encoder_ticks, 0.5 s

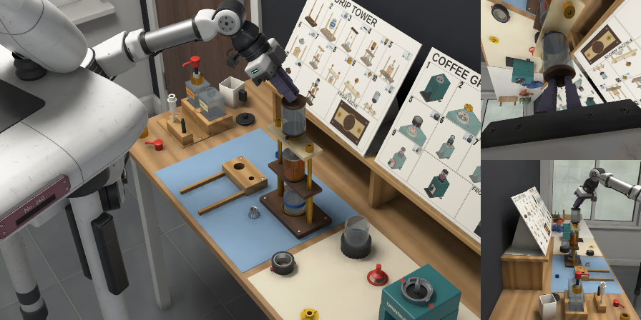R joints -54 95 68 109 69 72 11, 728 -129 365, 21 -58 -79, 94 34 0, 16. Torso joints 670. Camera -439 -973 1329, 59 51 -62, 62 -78 -5
1432,3135,2816,3293,2838,2864,2176,16,670

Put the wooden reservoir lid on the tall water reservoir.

1432,3133,2820,3293,2839,2864,2175,31,670
